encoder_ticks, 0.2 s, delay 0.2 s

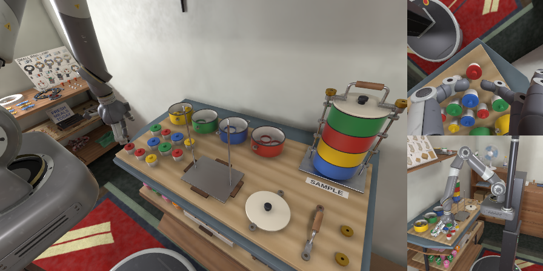R joints -17 41 26 123 -51 29 19, 392 281 104, 0 0 -100, 62 79 0, 21, tips 0 -24 158, 30 123 158, 0 21 160, -30 123 158. Torso joints 866. Base. Camera 115 -411 582, 58 52 -62, 60 -79 -11
1858,2516,2347,3452,1464,2374,2265,21,0,-24,158,30,123,158,0,21,160,-30,123,158,866,0,0,2048

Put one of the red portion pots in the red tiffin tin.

1854,2526,2342,3447,1462,2370,2267,21,0,-23,158,30,125,157,0,21,160,-30,125,157,865,0,0,2048
